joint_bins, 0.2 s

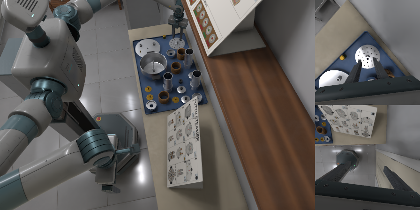R joints 12 119 4 121 -57 89 -151, 371 -475 474, 0 0 -100, 0 -100 0, 128. L joints 82 56 -108 68 -85 66 -101, 648 540 69, 0 0 -100, 91 -41 0, 44. Torso joints 853. Base. Camera 531 -618 1209, -3 47 -88, 100 -1 -4

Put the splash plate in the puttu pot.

128 128 128 128 128 128 128 255 127 127 128 127 129 128 127 88 128 128 128 128
